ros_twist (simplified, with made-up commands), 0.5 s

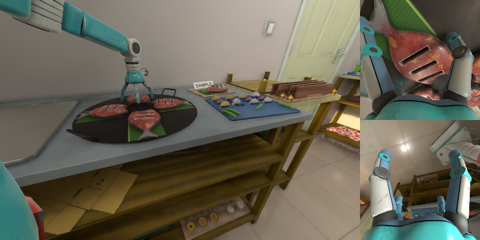R 301 -379 311, 0 0 -100, 0 100 0, 126, tips 0 -73 123, 72 0 123, 0 72 123, -72 0 123. L 493 619 19, 0 0 -100, 86 -51 0, 123, tips 0 68 123, 96 0 108, 0 -69 123, -96 0 109. Base. Head 40 27. Camera 147 59 218, 68 57 -45, 64 -77 0

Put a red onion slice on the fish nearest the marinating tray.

right_twist: {linear: {x: 0.000, y: 0.000, z: 0.000}, angular: {x: 0.00, y: 0.00, z: 0.00}}
right_gripper: {position: 0.126}
right_thumb: {thumb_x: 0.000, thumb_y: 0.000, thumb_z: 0.000}
right_index: {index_x: 0.000, index_y: 0.000, index_z: 0.000}
right_middle: {middle_x: 0.000, middle_y: 0.000, middle_z: 0.000}
right_ring: {ring_x: 0.000, ring_y: 0.000, ring_z: 0.000}
left_twist: {linear: {x: 0.000, y: 0.001, z: 0.045}, angular: {x: 0.00, y: 0.00, z: 0.00}}
left_gripper: {position: 0.123}
left_thumb: {thumb_x: 0.000, thumb_y: 0.000, thumb_z: 0.000}
left_index: {index_x: 0.000, index_y: 0.000, index_z: 0.000}
left_middle: {middle_x: 0.000, middle_y: 0.000, middle_z: 0.000}
left_ring: {ring_x: 0.000, ring_y: 0.000, ring_z: 0.000}
cmd_vel: {linear: {x: 0.000, y: 0.000}, angular: {z: 0.000}}
head: {pan: 0.00, tilt: 0.00}
